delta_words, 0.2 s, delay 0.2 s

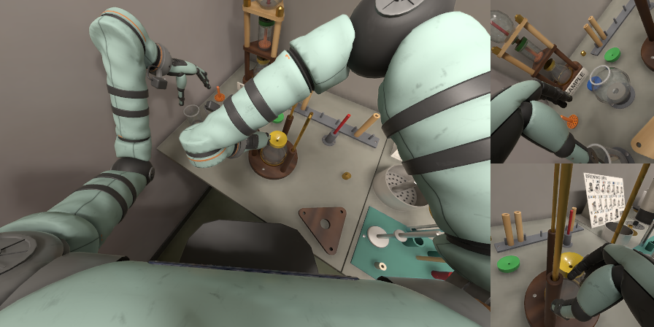R 27 394 271, 4 82 57, 100 -1 -6, 20, tips 13 17 104, 13 62 105, 5 37 62. L -154 348 400, 0 100 0, -69 0 -73, 81, tips 13 10 103, 18 -89 104, 3 -90 105. Base. Head 4 55. Camera 1320, -1 90 43, 100 1 0

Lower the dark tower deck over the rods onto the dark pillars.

R left 1 up 18 near 13 tipaway 0 open 1t500500500i500499500m500500500 L right 0 tipaway 0 B500500500
